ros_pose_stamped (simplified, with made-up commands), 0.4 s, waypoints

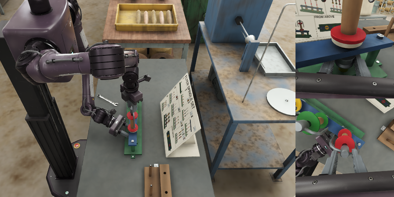R 383 -104 271, 0 0 -100, 61 -79 0, 30. L 384 -104 56, 88 -40 -24, -42 -91 0, 38. Base. Camera 424 -877 1124, 3 70 -72, 100 -3 2
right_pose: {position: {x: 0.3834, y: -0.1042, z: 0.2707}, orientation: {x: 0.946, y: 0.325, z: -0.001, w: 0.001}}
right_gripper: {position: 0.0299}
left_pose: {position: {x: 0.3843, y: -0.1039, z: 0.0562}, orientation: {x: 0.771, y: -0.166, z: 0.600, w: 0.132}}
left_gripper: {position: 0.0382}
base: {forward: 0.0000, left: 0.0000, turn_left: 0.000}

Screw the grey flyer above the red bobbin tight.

right_pose: {position: {x: 0.3830, y: -0.1045, z: 0.2704}, orientation: {x: 0.734, y: 0.679, z: -0.001, w: 0.000}}
left_pose: {position: {x: 0.3840, y: -0.1038, z: 0.0565}, orientation: {x: 0.771, y: -0.166, z: 0.600, w: 0.132}}
left_gripper: {position: 0.0000}
